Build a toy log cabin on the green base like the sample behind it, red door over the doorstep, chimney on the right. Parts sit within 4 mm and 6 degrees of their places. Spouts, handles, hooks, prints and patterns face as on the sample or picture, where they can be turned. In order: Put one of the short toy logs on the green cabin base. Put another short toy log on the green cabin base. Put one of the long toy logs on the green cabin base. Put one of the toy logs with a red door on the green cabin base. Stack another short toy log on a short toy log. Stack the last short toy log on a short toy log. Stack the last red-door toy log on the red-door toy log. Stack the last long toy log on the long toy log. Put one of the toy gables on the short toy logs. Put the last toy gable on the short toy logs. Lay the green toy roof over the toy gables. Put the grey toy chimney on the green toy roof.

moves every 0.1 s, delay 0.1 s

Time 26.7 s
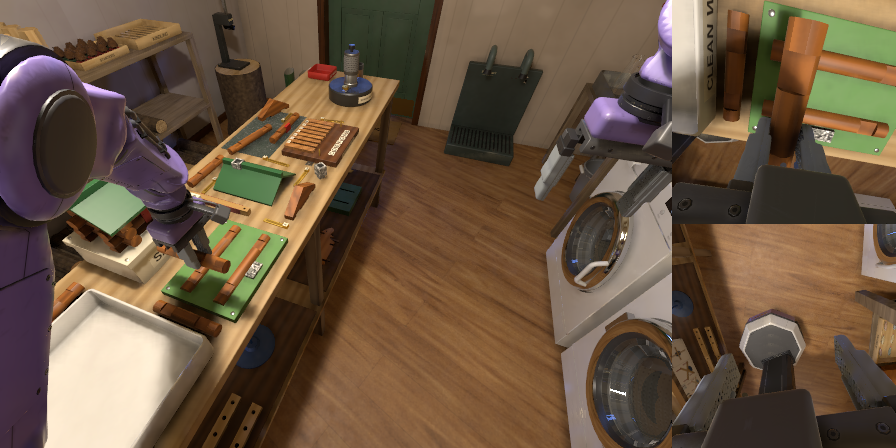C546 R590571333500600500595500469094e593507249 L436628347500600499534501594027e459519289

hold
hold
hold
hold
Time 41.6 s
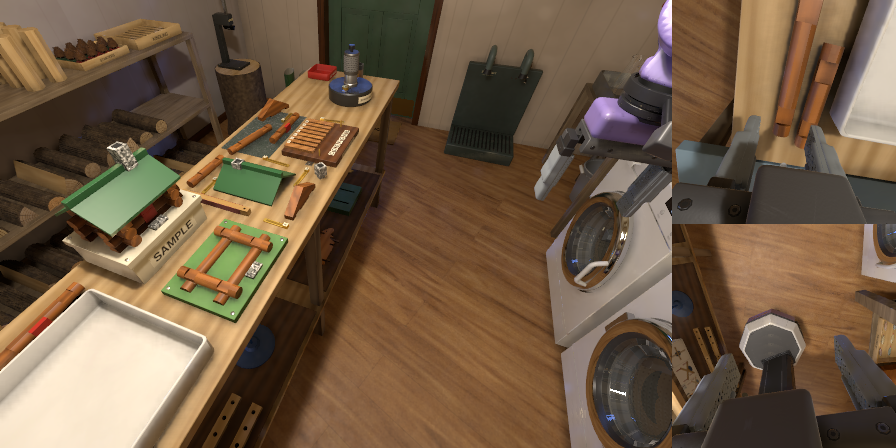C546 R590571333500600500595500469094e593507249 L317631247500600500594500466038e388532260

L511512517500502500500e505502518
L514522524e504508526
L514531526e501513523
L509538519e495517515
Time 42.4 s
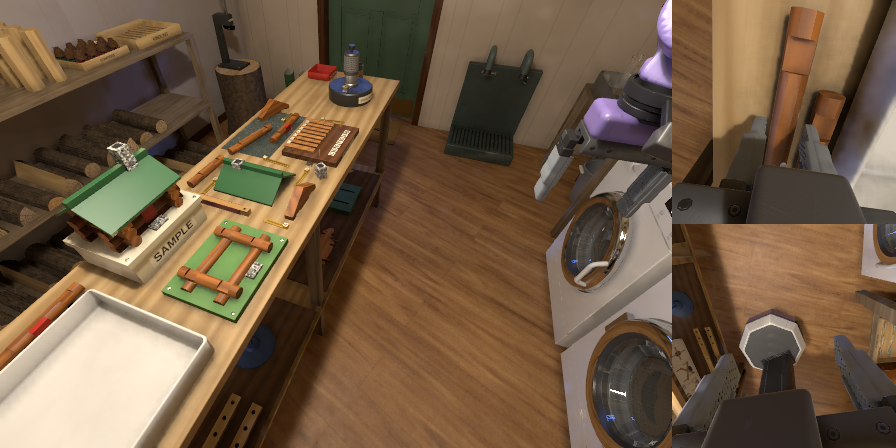C546 R591571333500600500595500469094e594507249 L322651257500600500594500465035e385542268

L501518500
L500510500
hold
L500501500
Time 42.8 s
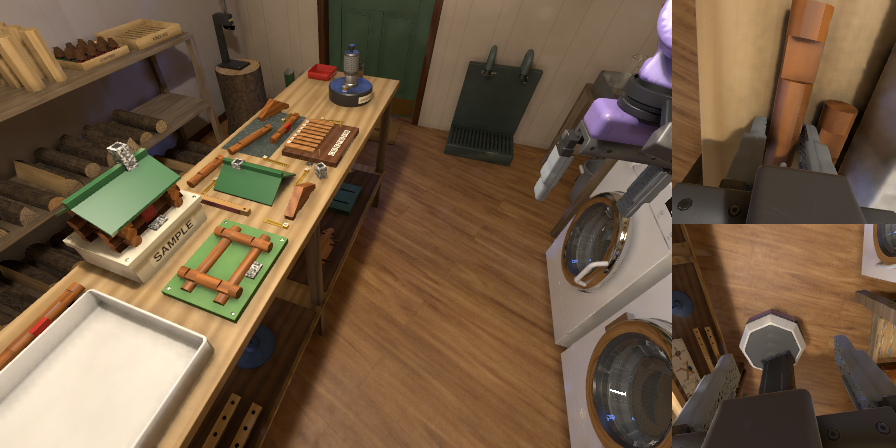C546 R590571333500600500595500469094e593507249 L322656257500600500594500465035e383544267

L500500500500500500483
hold
hold
hold
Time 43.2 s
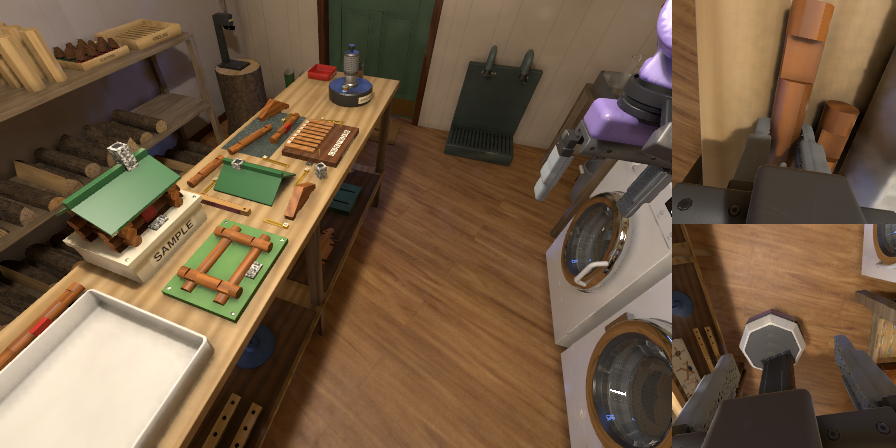C546 R590571333500600500595500469094e593507249 L322656257500600500594500465027e383544267

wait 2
L500486500
L501472500
L503455503
L508447507
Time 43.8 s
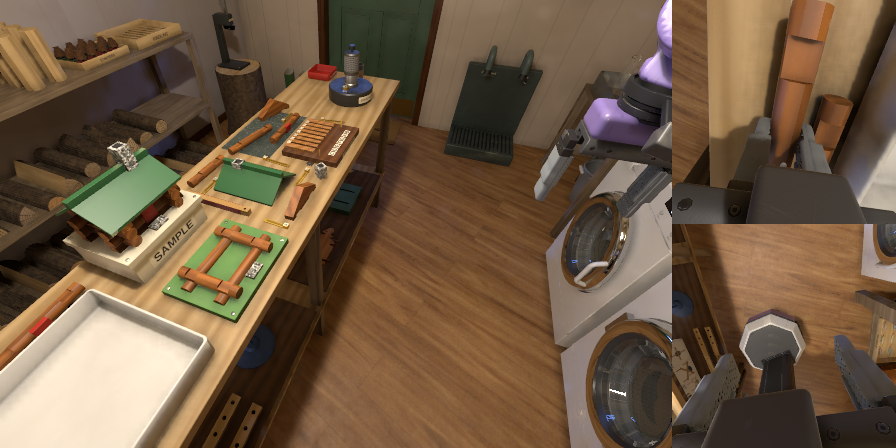C546 R591571333500600500595500469094e594507249 L322648258500600500594500465027e386539268

L518448518
L529457529e537468519
L537469539
L541477543
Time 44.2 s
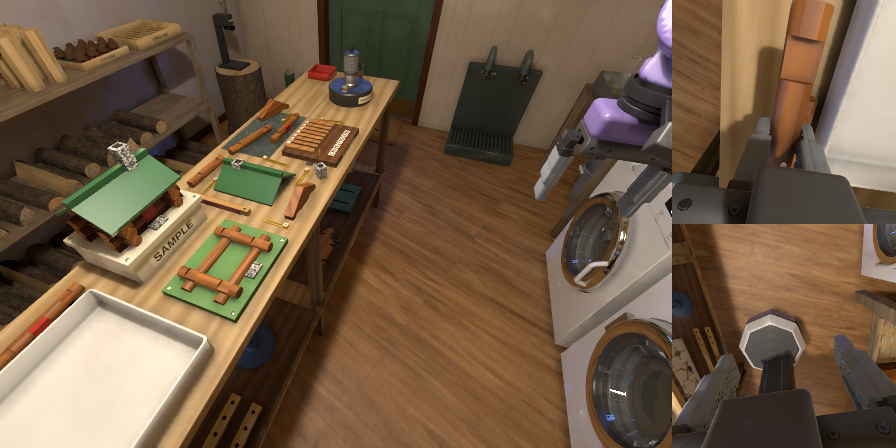C546 R590571333500600500595500469094e593507249 L331631267500600500594500465027e398527274

L543483545
L544487545
L545490546e541487519
L545492546e541490519
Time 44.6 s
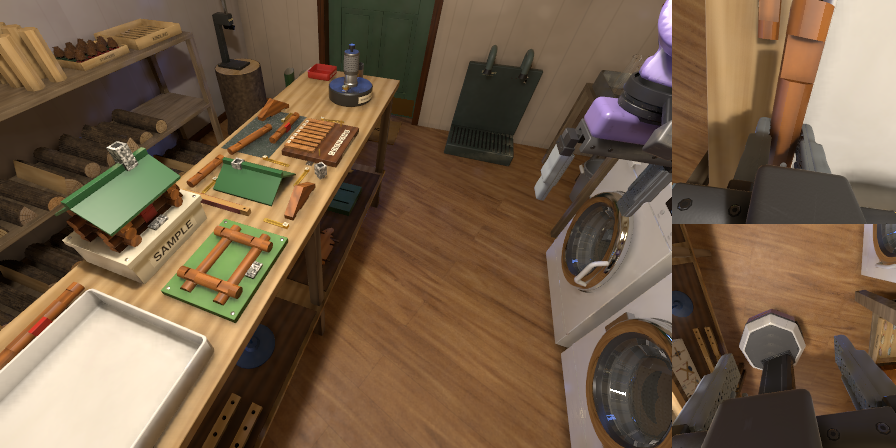C546 R590571333500600500595500469094e593507249 L346626283500600500594500465027e413520281

L545495547
L546497547
L546499547
L545500546
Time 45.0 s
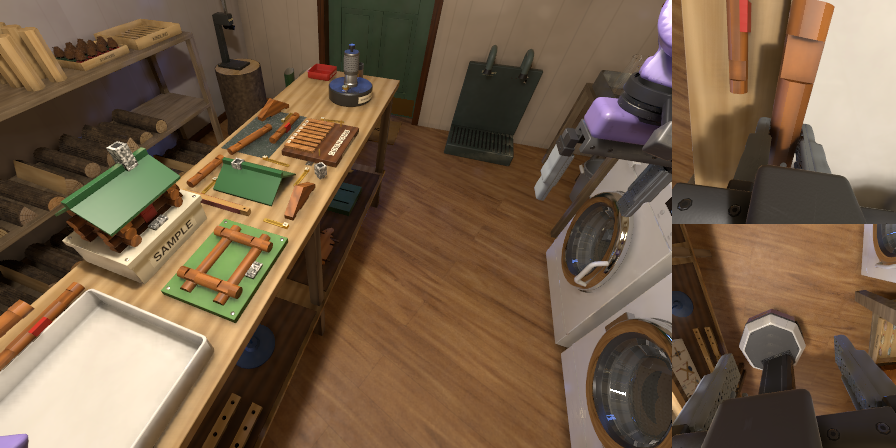C546 R590571333500600500595500469094e593507249 L362624300500600500594500465027e427518287

L545500546e536502513
L545500547
L545500547
L545501547
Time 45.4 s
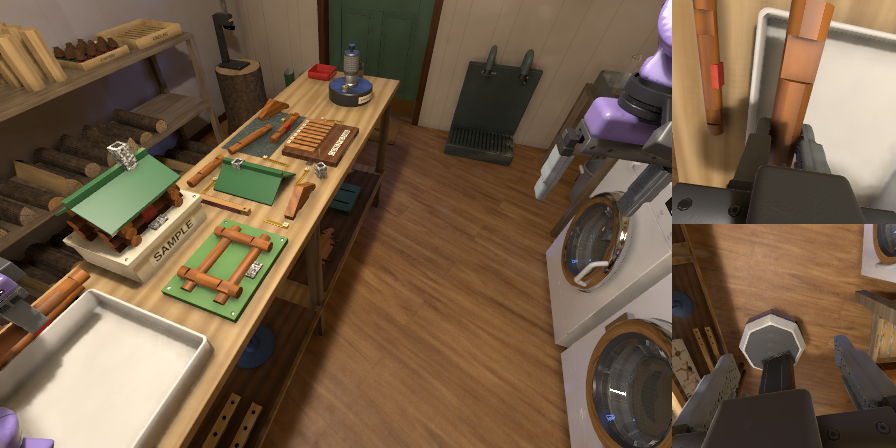C546 R590571333500600500595500469094e593507249 L378624317500600500594500465027e440519291

L544501547
L544500546e529509509
L544501546
L545503547
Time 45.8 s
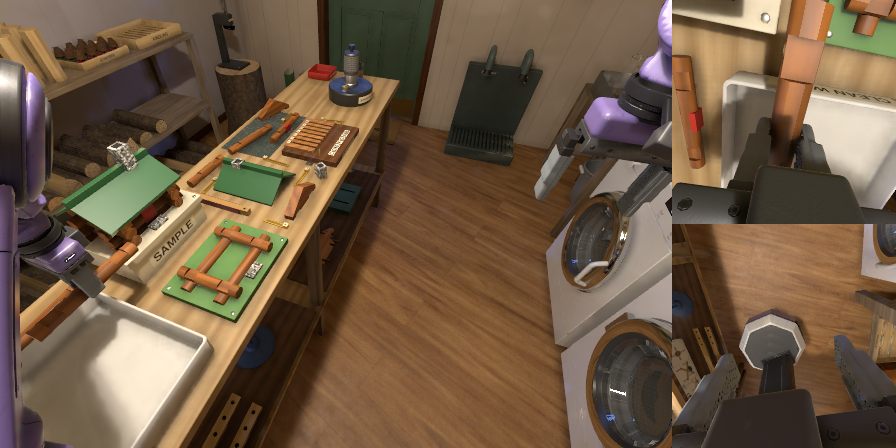C546 R590571333500600500595500469094e593507249 L396625336500600500594500465027e451522294

L545505546
L544507546
L544509546e519519512
L543510545
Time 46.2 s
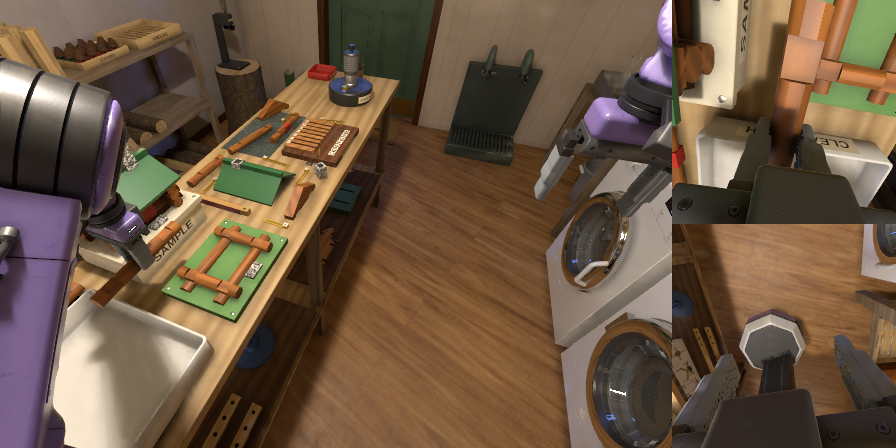C546 R590571333500600500595500469094e593507249 L409627350500600500594500465027e457527298

L543511545
L541511543
L535510536
L526507527
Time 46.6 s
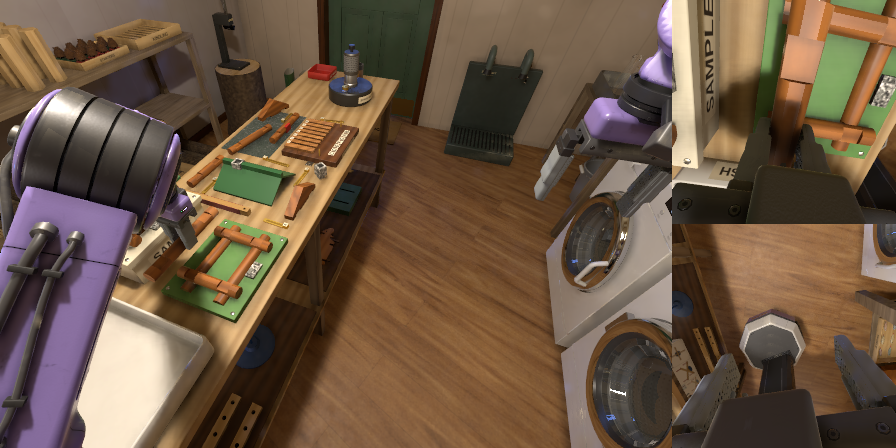C546 R590571333500600500595500469094e593507249 L424631366500600499594500465027e461535303

L514504516
L506501507
L501500501
hold
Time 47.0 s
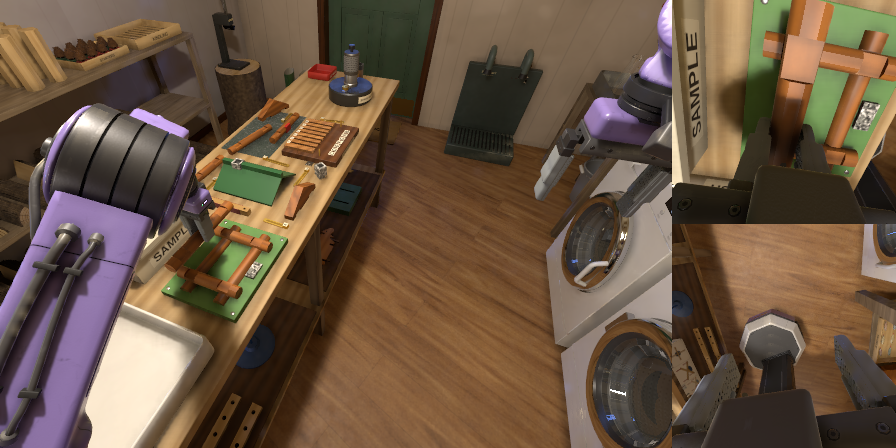C546 R590571333500600500595500469094e593507249 L428632370500600500594500465027e462538304

hold
L500511500
L500523500e502513506
L500532500
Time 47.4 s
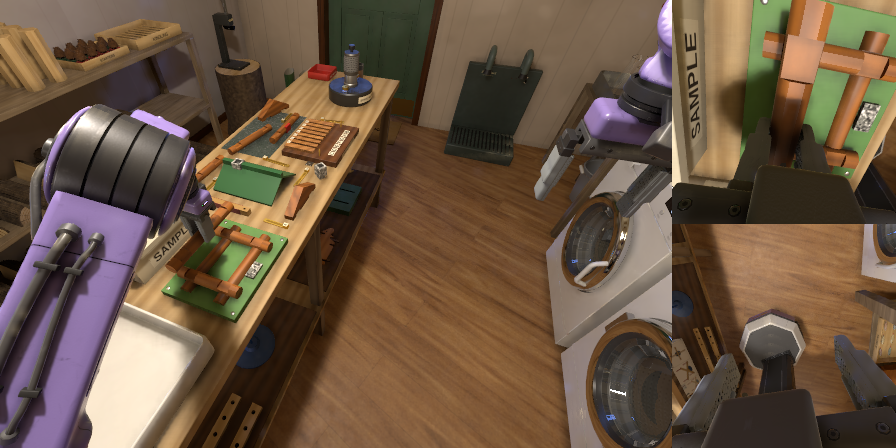C546 R590571333500600500595500469094e593507249 L428636370500600500594500465027e461540305

L500532500
L500526500
L500519499
L500512499
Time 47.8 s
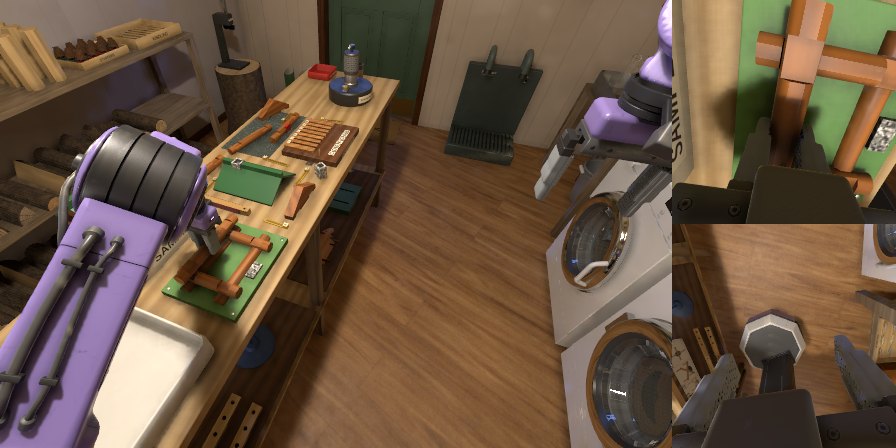C546 R590571333500600500595500469094e593507249 L428646370500600500594499465027e461545308

L500509499
L500506500
hold
hold
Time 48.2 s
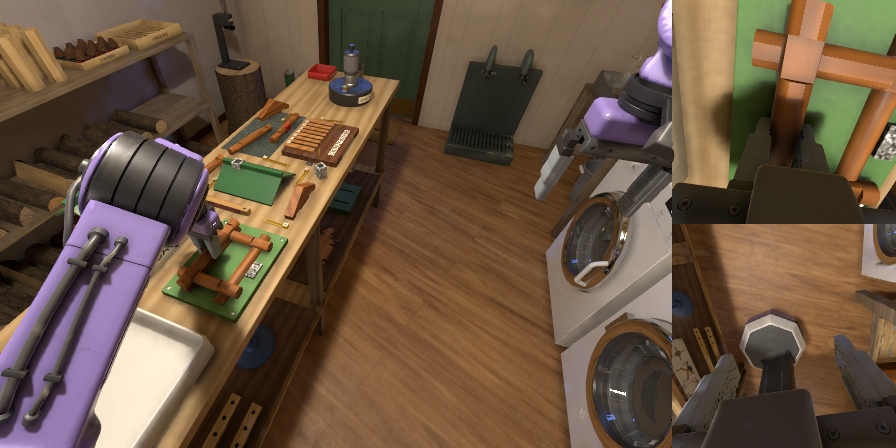C546 R590571333500600500595500469094e593507249 L428648370500600500594500465027e461546309

L500501500500500500519
L500500500
L500499500
L500495500
L500485500
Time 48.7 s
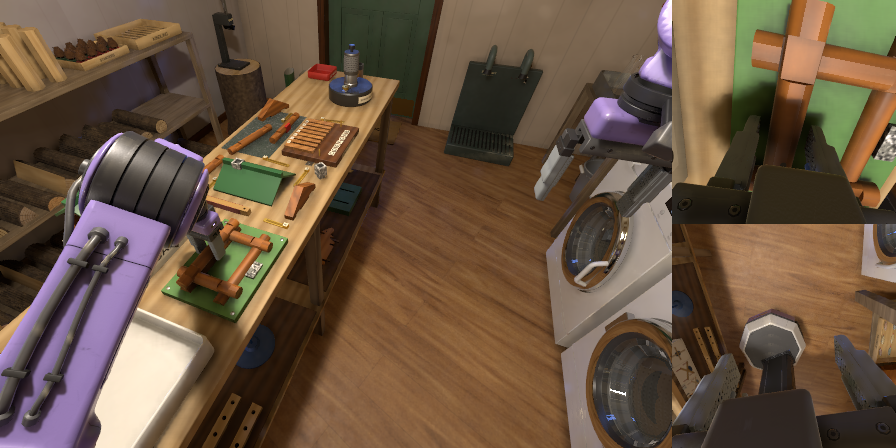C546 R590571333500600500595500469094e593507249 L428648370500600500594500465046e461546308

L499472499
L493457495e504477488
L485448490
L475445484
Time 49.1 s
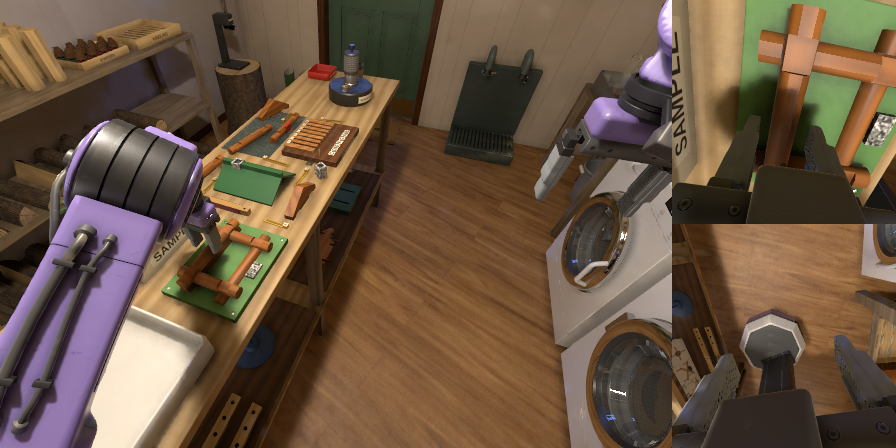C546 R590571333500600500595500469094e593507249 L426634368500600500594500465046e462538304

L468448480
L461453476
L457459473e487475484
L454465471
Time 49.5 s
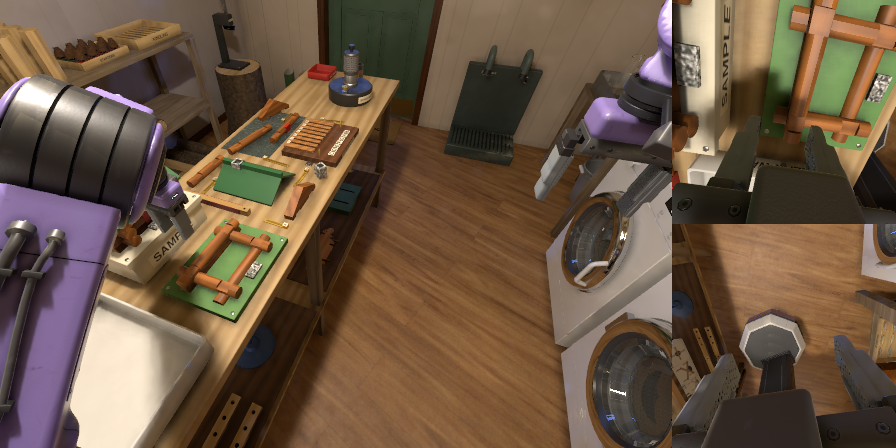C546 R590571333500600500595500469094e593507249 L415618362500600500594500465046e457527298

L451472469
L448481467
L445489465
L444495465e474494495
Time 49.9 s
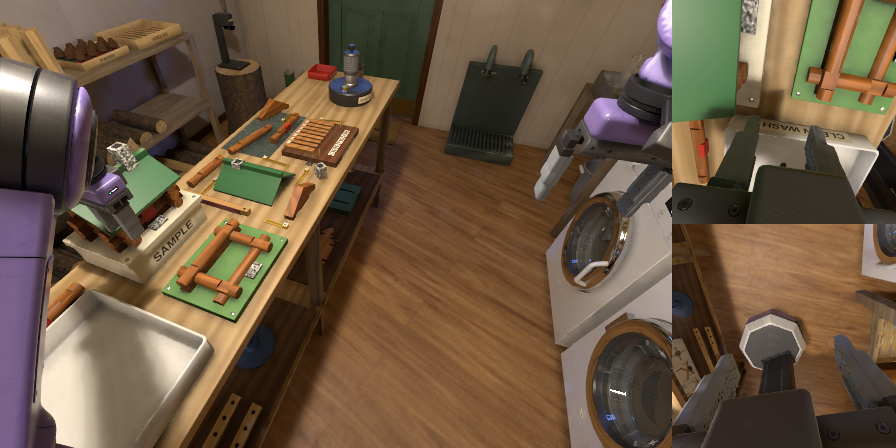C546 R590571333500600500595500469094e593507249 L397609350501600500594500465046e449521294

L444498465500501501500
L445501466
L445503466
L446510465
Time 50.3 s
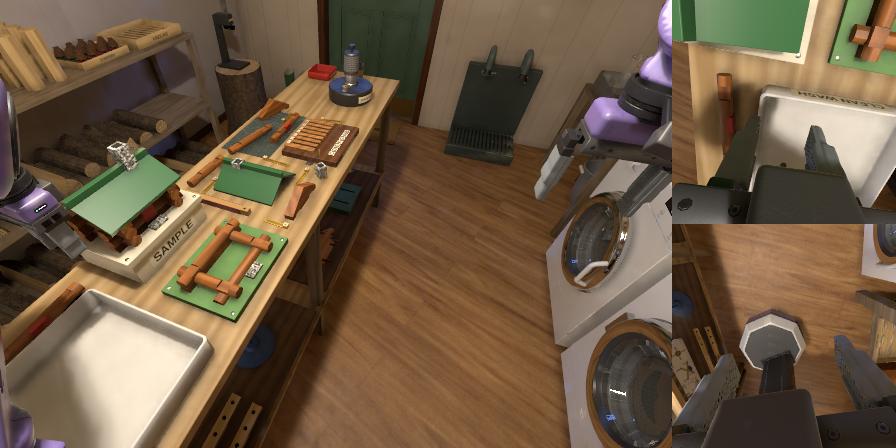C546 R590571333500600500595500469094e593507249 L377608337500600501593500464046e438520292

L447516466e464508500
L449525468e463513503
L452532470e462518503
L455537472e461521502
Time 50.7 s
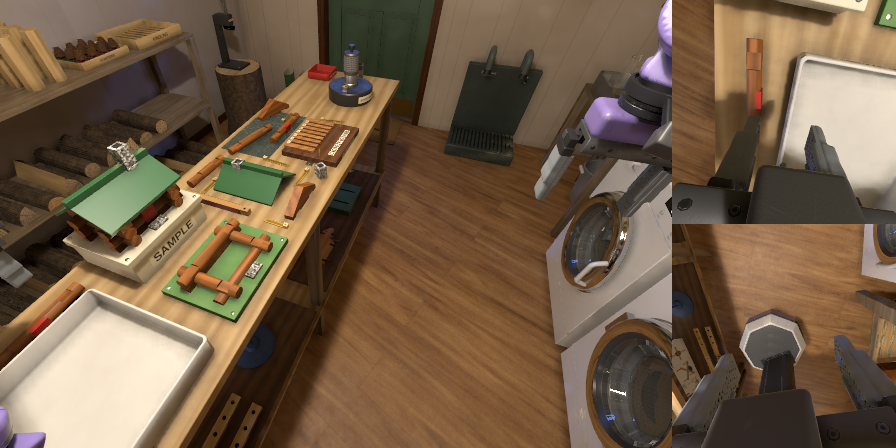C546 R590571333500600500595500469094e593507249 L358615325501600500593500464046e424524292

L459539474
L466534479
L474526485
L486515491
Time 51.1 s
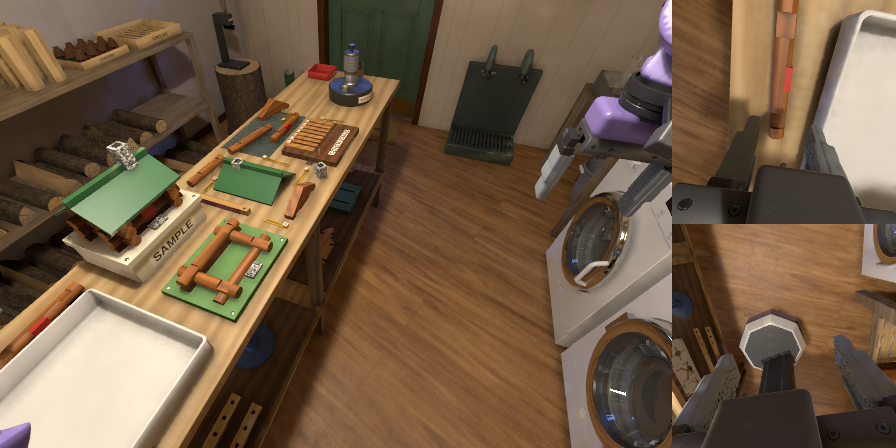C546 R590570333500600500595500469094e594507249 L344628316501600500593500464046e412531292

hold
L500501500
hold
hold
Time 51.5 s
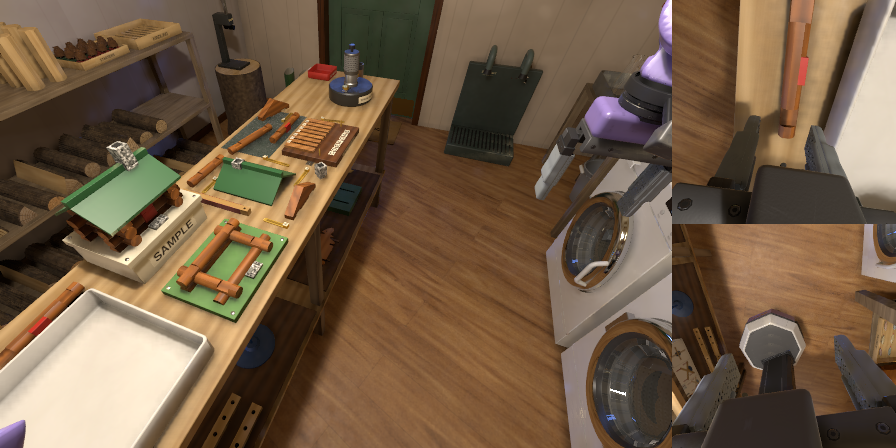C546 R590571333500600500595500469094e593507249 L342630315500600500593500464046e410532291

hold
hold
L506504507500496500490
L513509515500493500500
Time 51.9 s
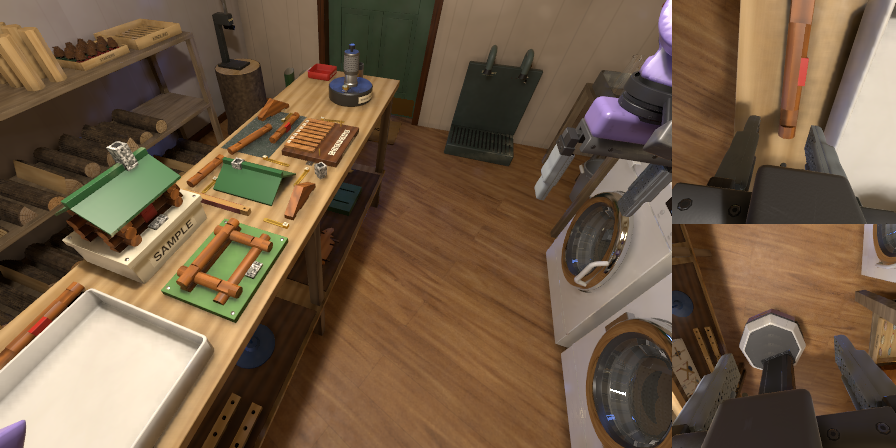C546 R590570333500600500595500469094e593507249 L342631315500600500593500464045e410532292

L516520523500492500500
L513529526
L508538520
L504540511e494525512
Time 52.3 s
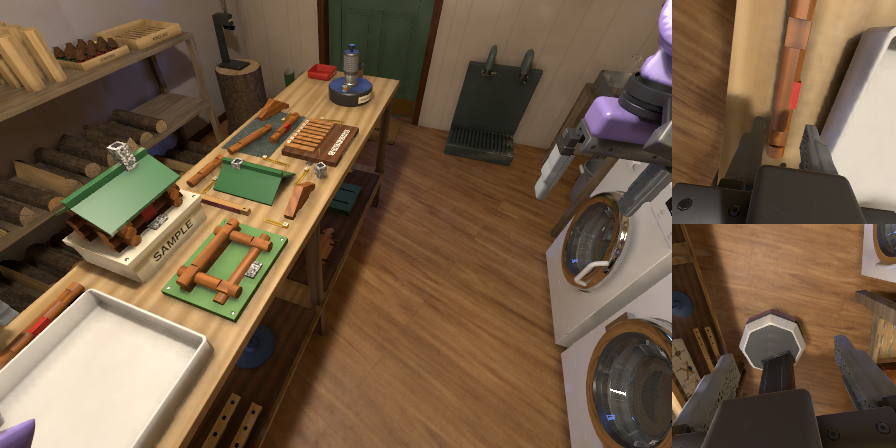C546 R590571333500600500595500469094e593507249 L346638323500600500596500471036e411538297

L501538503e493524510
L500533500
L500525499
L500519499
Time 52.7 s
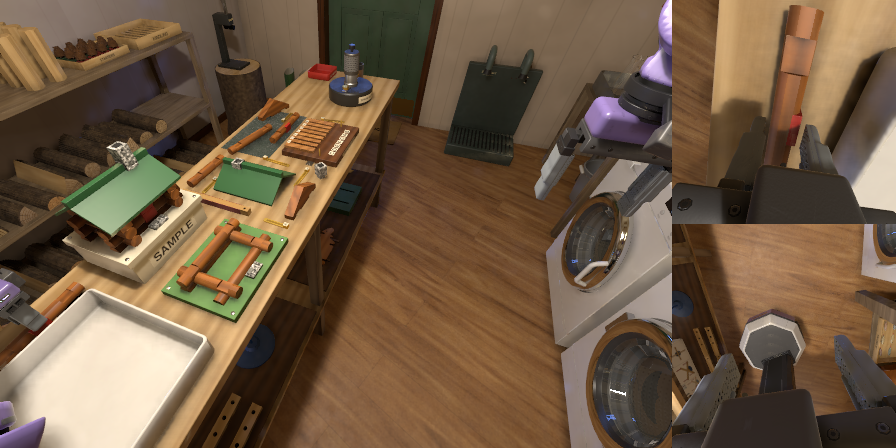C546 R590571333500600500595500469094e593507249 L347652324500600500596500471036e409546299

L500510500
hold
hold
L500500500500499500483
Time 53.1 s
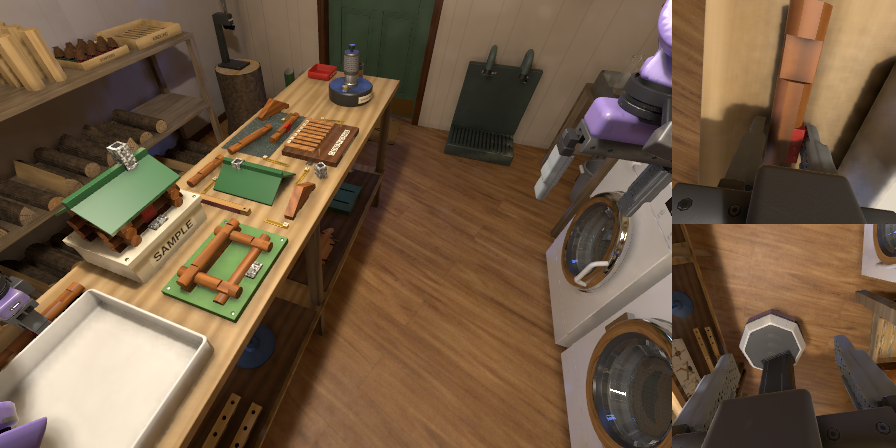C546 R590571333500600500595500469094e593507249 L347656324500600500596500471036e408548300

hold
hold
hold
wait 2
L500487500
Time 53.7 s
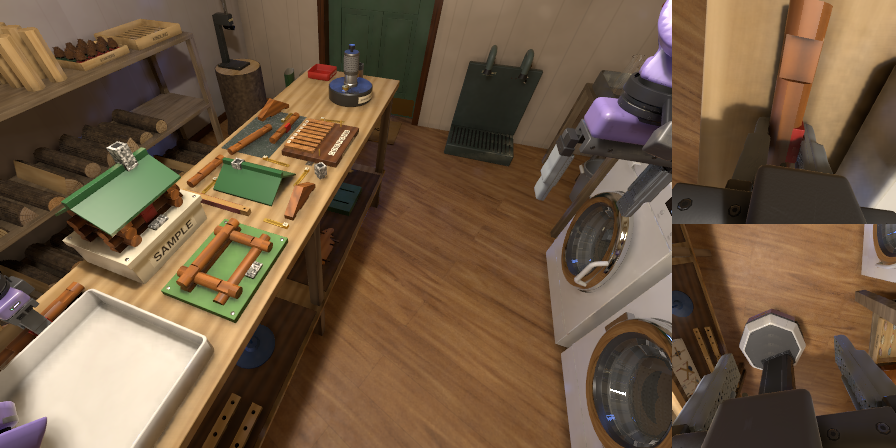C546 R590571333500600500595500469094e593507249 L347656324500600500596500472029e408548300

L500472500
L503455500
L510447498
L523448494e530461492
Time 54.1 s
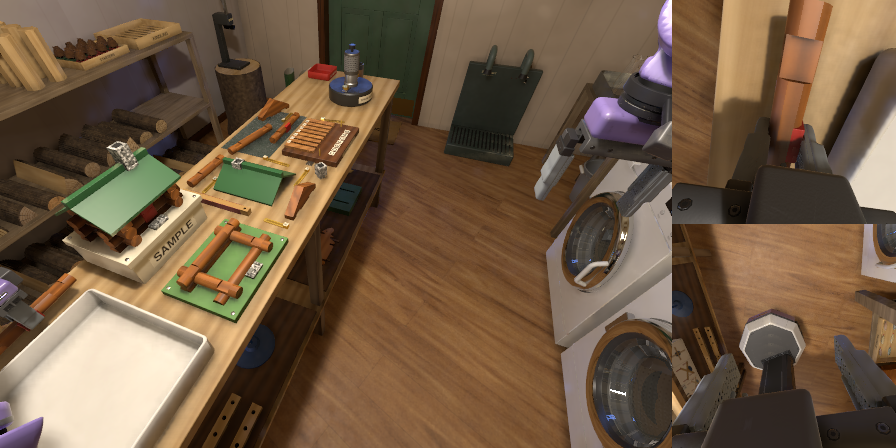C546 R590571333500600500595500469094e594507249 L348643324500600501596500472029e412539297

L537455491499501500500e539461492
L550466489e546463492
L557475488e548466490
L561482491499501499500e548472489
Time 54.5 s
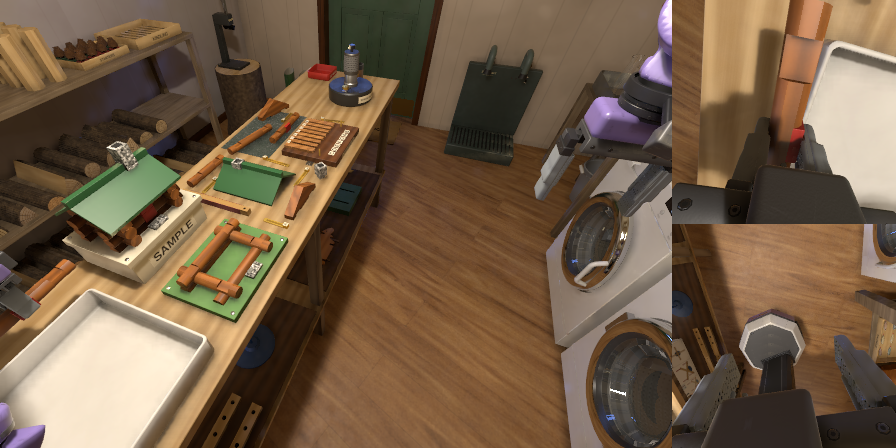C546 R590571333500600500595500469094e593507249 L366628320499600500596501471029e427525294

L562487495500502499500e548477489
L562490502e548483489
L563493507e547488490
L563496513499501499500e545493491
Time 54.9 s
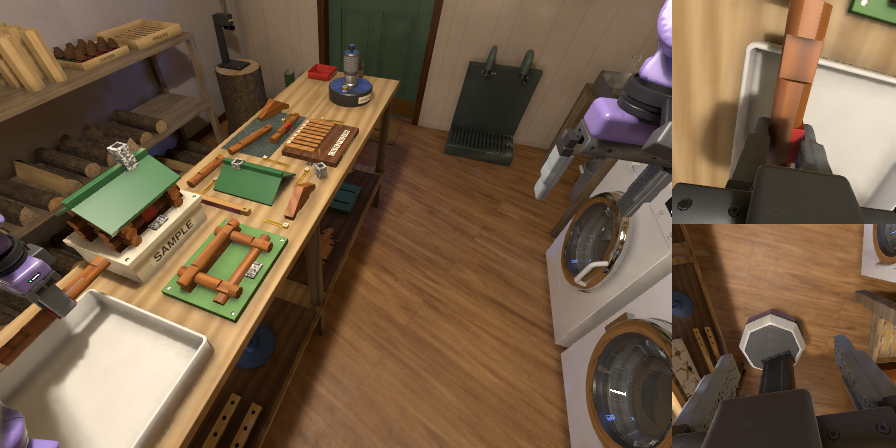C546 R590571333500600500595500469094e593507249 L386625321499600501595501470029e445518290

L562499517499502499500e542497492
L561500520e540500492
L561501522500502499500e532499490
L560502523e521495487
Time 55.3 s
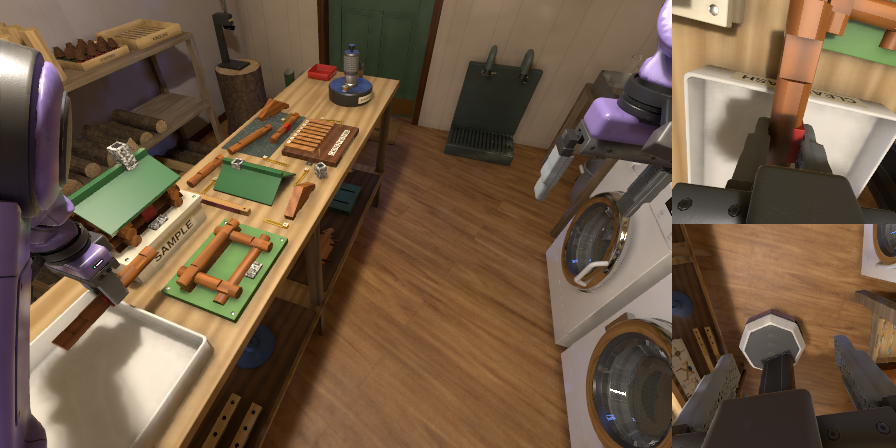C546 R590571333500600500595500469094e593507249 L410624329499600500595500468029e459517287

L559502525500502499500e508493488
L557504529e500495493
L554506534e499500501
L551509539500501500500e497507510
